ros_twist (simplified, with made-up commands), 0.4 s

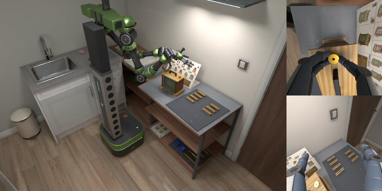R 473 -559 450, 71 -50 -50, -57 -82 0, 126, tips 0 -75 146, 12 74 147, -12 74 147. L 493 -262 209, -1 1 -100, 99 -12 -1, 16, tips 0 17 145, 12 -16 146, -12 -15 146. Base. Camera -762 -1573 1331, 45 63 -63, 79 -61 -4

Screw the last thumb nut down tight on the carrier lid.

right_twist: {linear: {x: 0.000, y: 0.000, z: 0.000}, angular: {x: 0.00, y: 0.00, z: 0.00}}
right_gripper: {position: 0.126}
right_thumb: {thumb_x: 0.000, thumb_y: 0.000, thumb_z: 0.000}
right_index: {index_x: 0.000, index_y: 0.000, index_z: 0.000}
right_middle: {middle_x: 0.000, middle_y: 0.000, middle_z: 0.000}
left_twist: {linear: {x: 0.001, y: -0.002, z: 0.002}, angular: {x: 0.00, y: 0.00, z: -0.78}}
left_gripper: {position: 0.001}
left_thumb: {thumb_x: 0.000, thumb_y: 0.000, thumb_z: 0.000}
left_index: {index_x: 0.000, index_y: 0.000, index_z: 0.000}
left_middle: {middle_x: 0.000, middle_y: 0.000, middle_z: 0.000}
cmd_vel: {linear: {x: 0.000, y: 0.000}, angular: {z: 0.000}}
